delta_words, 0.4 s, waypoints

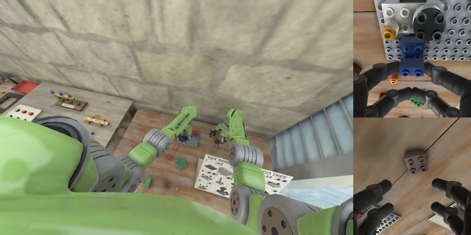R 289 829 329, -23 95 -21, 48 -7 -87, 53, tips 18 -35 146, 18 35 147, -18 35 146, -18 -35 146. L 48 832 326, -11 93 -34, 96 1 -29, 25, tips 19 20 146, 18 -21 146, -18 -5 140, -18 5 140. Base. Camera 894, 0 85 53, 100 0 0

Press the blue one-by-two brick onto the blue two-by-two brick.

R right 20 down 15 near 14 tipaway 2 ccw 13 tipleft 4 open 1t500500500i500500500m500500500r500500500 L right 0 tipaway 0 close 14t500475488i500536481m500519489r500481489
